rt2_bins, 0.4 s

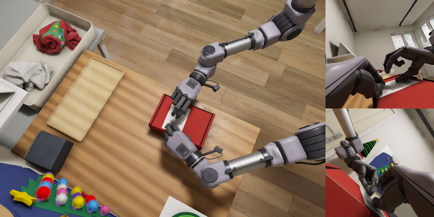R 535 -67 97, 73 43 -53, 38 39 84, 26, tips 15 28 124, 22 69 125, 5 70 125, -11 40 66, -27 38 59. L 567 -30 84, 4 -77 -63, -49 54 -69, 0, tips 14 -44 122, 21 -50 126, 5 -51 126, -11 -40 62, -27 -38 56. Base. Camera 652 172 890, -8 -33 -94, -94 34 -3

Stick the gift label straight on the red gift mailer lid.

0 113 113 127 128 128 128 152 128 125 128 128 128 128 128 128 128 128 128 128 128 128 128 128 128 128 128 128 128 255 128 128 128 128 128 128 128 128 128 128 128 128 128 128 129 128 128 128
